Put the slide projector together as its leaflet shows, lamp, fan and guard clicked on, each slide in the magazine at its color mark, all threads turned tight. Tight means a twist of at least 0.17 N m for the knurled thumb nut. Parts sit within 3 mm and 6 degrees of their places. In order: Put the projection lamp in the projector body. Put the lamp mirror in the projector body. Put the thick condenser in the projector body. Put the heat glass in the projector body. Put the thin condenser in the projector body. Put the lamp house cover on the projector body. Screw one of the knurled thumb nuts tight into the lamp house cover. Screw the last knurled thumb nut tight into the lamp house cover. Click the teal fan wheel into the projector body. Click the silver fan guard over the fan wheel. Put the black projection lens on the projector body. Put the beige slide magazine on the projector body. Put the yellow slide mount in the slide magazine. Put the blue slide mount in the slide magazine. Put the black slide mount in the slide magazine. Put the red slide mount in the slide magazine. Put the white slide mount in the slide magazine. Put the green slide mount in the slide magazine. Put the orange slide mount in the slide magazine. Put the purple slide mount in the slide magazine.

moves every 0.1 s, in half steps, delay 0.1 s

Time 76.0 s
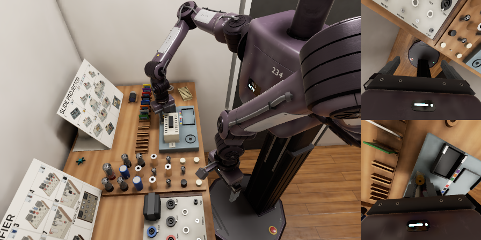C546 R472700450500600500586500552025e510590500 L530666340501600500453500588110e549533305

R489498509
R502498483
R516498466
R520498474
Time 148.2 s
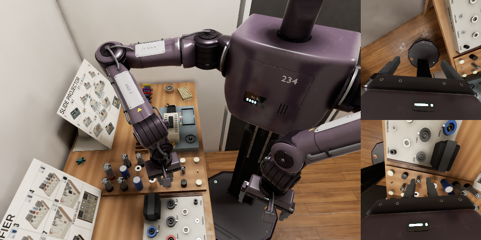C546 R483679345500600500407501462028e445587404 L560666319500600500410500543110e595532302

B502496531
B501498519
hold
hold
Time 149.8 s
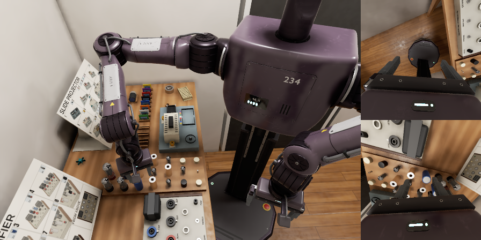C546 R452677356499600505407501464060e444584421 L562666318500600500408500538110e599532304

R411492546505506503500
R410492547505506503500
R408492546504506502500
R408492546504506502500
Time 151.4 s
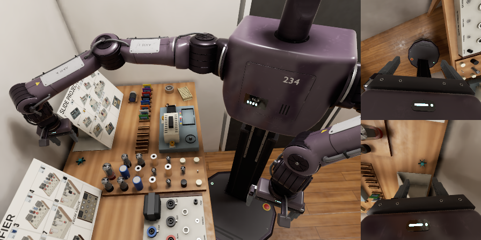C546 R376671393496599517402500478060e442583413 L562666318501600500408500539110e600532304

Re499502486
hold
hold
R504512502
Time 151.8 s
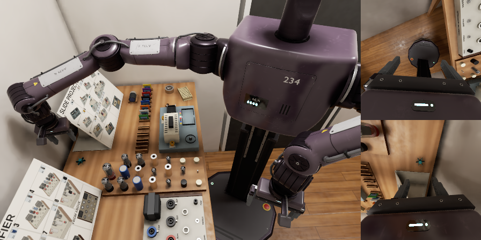C546 R375671393496598517402500478060e442583412 L562666318500600500408500538110e600532304

R504528502
R505552503
R504572505
R503586507
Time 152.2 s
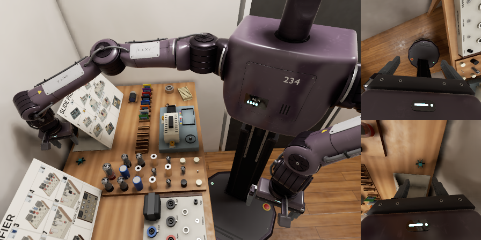C546 R375685394496598517402500478060e442588409 L562666318500600500408500538110e600532304

R504588505
R505580503
R505568503
R504548502498502501500
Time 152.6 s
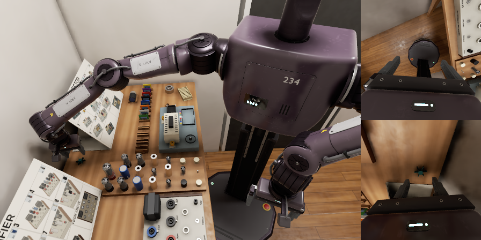C546 R375701395496598517402500478060e444600400 L562666318500600500408500539110e600532304

R506530501
R506512501
hold
hold
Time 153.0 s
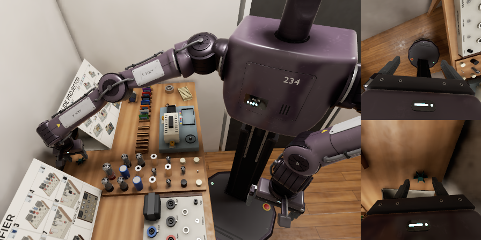C546 R375706394496599517402500479060e446605396 L562666318500600500408500538110e600532304

hold
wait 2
R508494504
hold
hold
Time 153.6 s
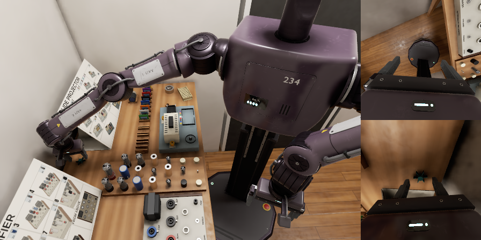C546 R375706395496598517402500479060e446604397 L562666318500600500408500538110e600532304

R508496501
hold
hold
R505508503
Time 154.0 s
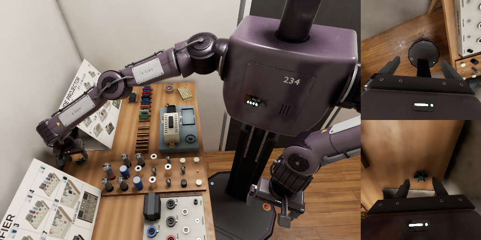C546 R375706394496599517402500479060e446604397 L562666318500600500408500539110e600532304

R505520503
R506524501
R506520501
R508510501
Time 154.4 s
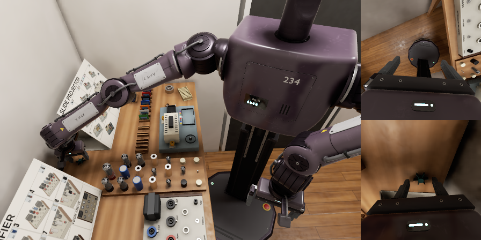C546 R375710395496598517402500479060e449611393 L562666318500600500408500539110e600532304

R508500501500500500500
hold
R507496502500498500470
hold
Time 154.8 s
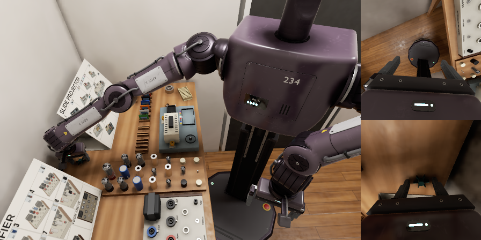C546 R375712395497598517402500478060e449611393 L562666318500600500408500538110e600532304

hold
hold
hold
hold
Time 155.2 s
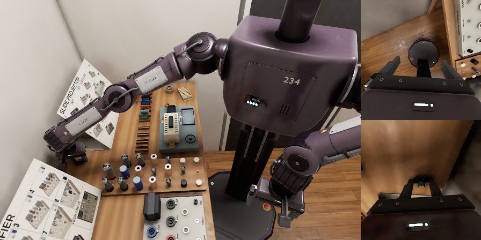C546 R375712395497598517402500478041e449611393 L562666318500600500408500538110e600532304

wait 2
R504482502e489476509
R504464502e481456521
R508438504e476438534
R510418502
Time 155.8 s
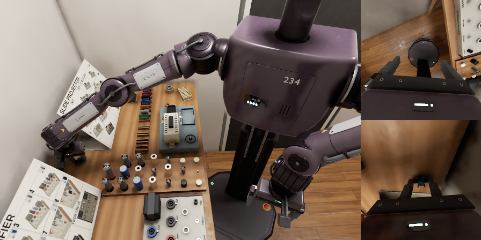C546 R375704394496598517402500478041e445602398 L562666318501600500408500538110e600532304

R510404502
R511402501
R520414499
R533434496502502499500
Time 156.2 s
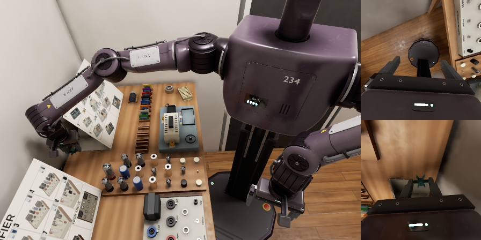C546 R376686394496599517402500478041e442587411 L562666318500600500408500539110e599532303

R561456489502504499500
R586472482
R600484481500502500500
R603494481499504498500
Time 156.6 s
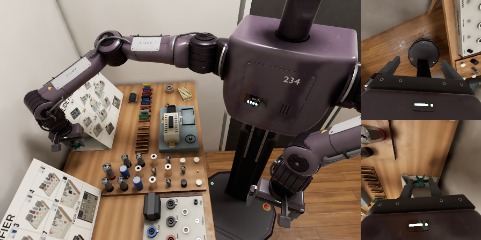C546 R393678391496598517402499480041e445584427 L562666318501600500408500538110e599532303

R603498478499504498500
R600500478
R602500480502504499500
R602498480
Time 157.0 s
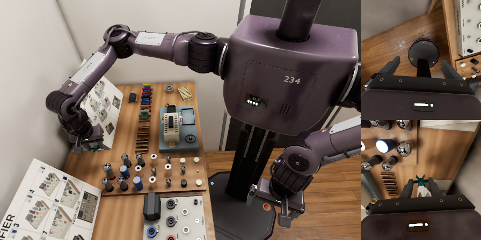C546 R415678386496598517402499482041e448585436 L562666318500600500408500538110e599532303

R602498480499504498500
R597500480
R571500486
R545500492
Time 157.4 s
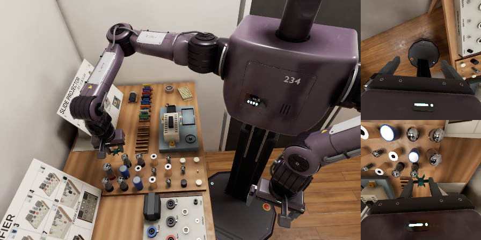C546 R433678382497598517401499484041e449585437 L562666318500600500408500538110e599532303

R533498494
R532498495500502500500
R532498495
R532498495
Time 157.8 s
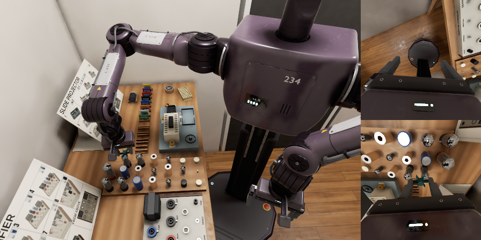C546 R440678381497598517401500485041e448585437 L562666318501600500408500539110e599532304

R543496493
R571496486500502500500e491498479
R592498480500504500500e485484463 Le497500500
R599498479e483482450
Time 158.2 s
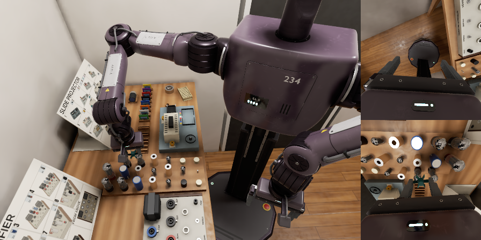C546 R452677378497598517401500486041e447584433 L562666318500600500408500538110e599532303

R608496477500504500500
R601498482
R583498485500502497500
R558498489
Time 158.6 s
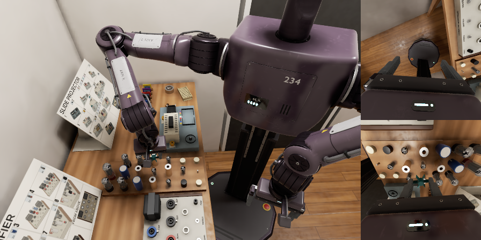C546 R473677373497598517401499488041e443580419 L563666318500600500408500538110e599532304

R535498495499502498500
hold
R506500501
hold
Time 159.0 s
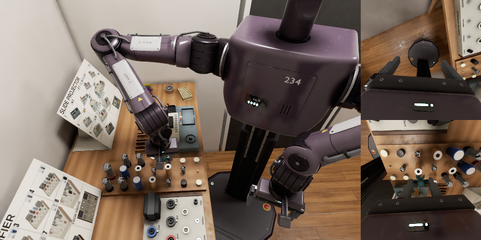C546 R479677372498599517401500489041e443580416 L562666318500600500408500539110e599532304

R503498500
hold
hold
R500500500
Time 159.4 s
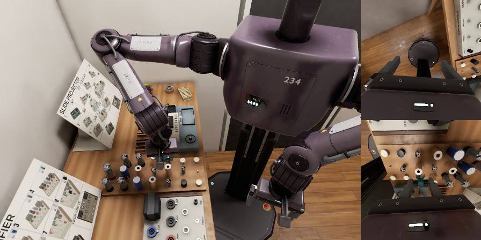C546 R479677372498599517401500489041e443580416 L562666318500600500408500539110e599532304

R499500498
hold
hold
hold
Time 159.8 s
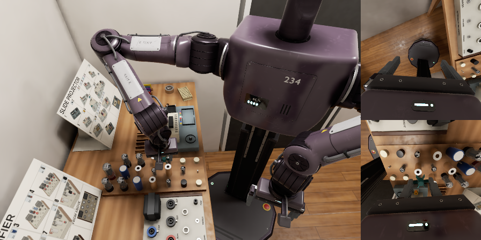C546 R479677372498599517401500489041e443580415 L562666318500600500408500538110e599532304

B494501497
B482504491
B467508483
B455511476
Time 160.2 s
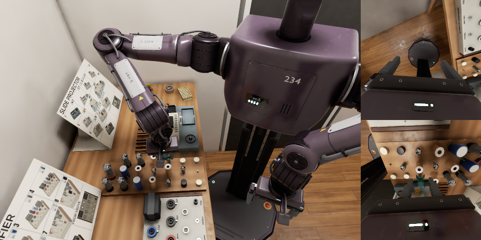C546 R484678382499598518400501493041e448580425 L565667326501600501409500542110e602532309

B448512473
B446512472
B447512473
B454511476
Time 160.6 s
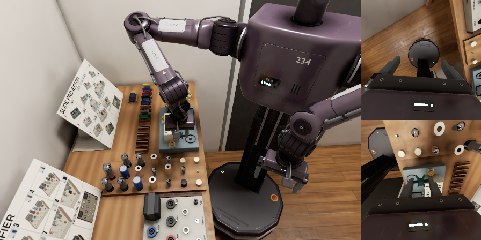C546 R498677408500599517400500500041e467580454 L576666345500600500413500549110e610532325

B466508481
B480505488
hold
hold
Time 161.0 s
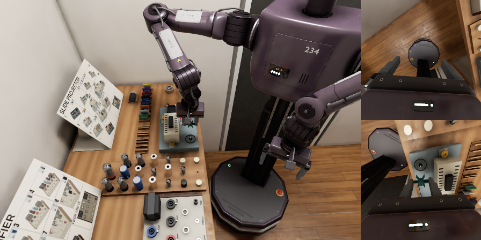C546 R505677418501599517400500504041e476580466 L580666352500600500415500552110e614532332

R498514494 B500500500
R500526497
R507536502
R508546501
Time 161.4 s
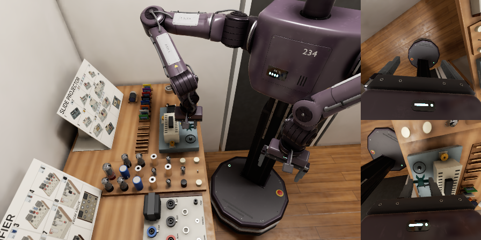C546 R505684417501598517400500504041e475581463 L580666352501600500415500552110e614532332

R503556497500500500500
R499558496
R500546497e499524483
R503532500e501524494
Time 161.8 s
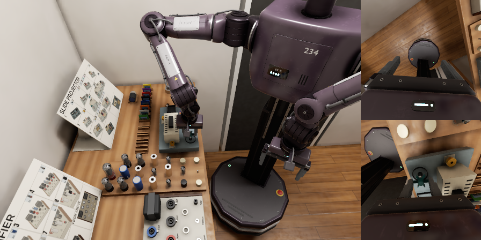C546 R505695416501598518400501504041e474586457 L580667352501600500415500552110e614532332

R503514503e501508494
Re501498494
hold
hold
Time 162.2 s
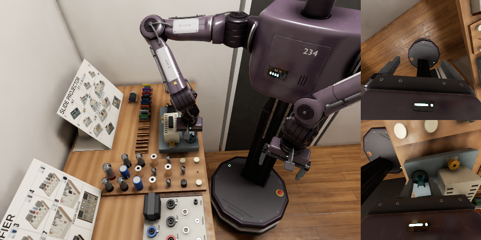C546 R505697417501598517400500504041e474587457 L580666352500600500415500552110e614532332

hold
R503500500
hold
R507500502
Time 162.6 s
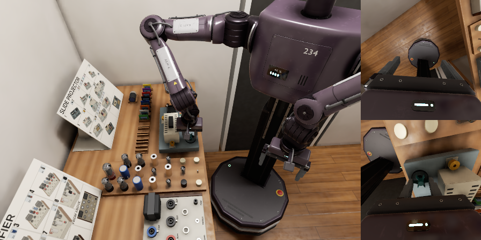C546 R505697416501598517400500504041e474587457 L580666352501600500415500552110e614532332

R507502502
R504504502e503512497
R503506500e503516500
R503508500e502512499
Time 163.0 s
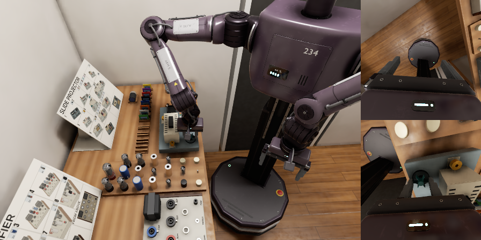C546 R505698417501598518400500504041e475589457 L580666352501600500415500552110e614532332

R502508499e500506497
R502506499e500506500
R503506500
R503506500
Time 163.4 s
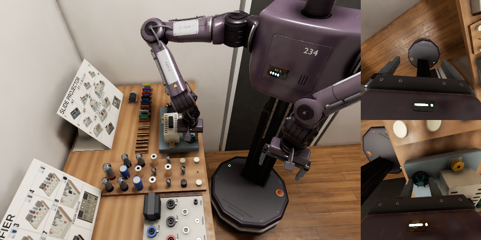C546 R505700417501598517400500504041e475590458 L580666352501600500415500552110e614532332

R502506499
R503498500
hold
hold
